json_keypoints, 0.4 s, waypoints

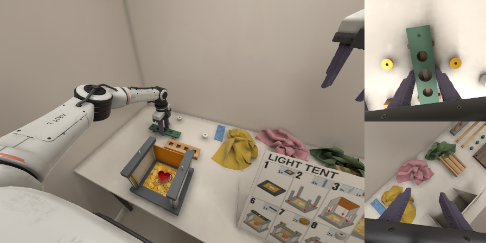R 604 -266 414, 20 -27 -94, -79 -61 0, 69. L 608 337 18, 0 0 -100, 100 -2 0, 47. Base. Head 22 41. Camera 148 32 566, 70 28 -66, 37 -93 0
{"right": {"points": [579.5, -233.6, 526.9, 639.3, -239.3, 413.9, 568.6, -293.4, 414.3]}, "left": {"points": [608.6, 336.9, 138.0, 642.0, 336.6, 17.9, 574.8, 337.6, 18.0]}, "base": [0.0, 0.0, 0.000], "head": [0.383, 0.717]}

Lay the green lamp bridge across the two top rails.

{"right": {"points": [579.1, -234.0, 527.0, 639.4, -239.4, 414.2, 568.5, -293.4, 414.1]}, "left": {"points": [607.8, 337.0, 149.7, 637.1, 336.4, 29.9, 579.8, 337.6, 29.6]}, "base": [-0.1, 0.0, 0.000]}
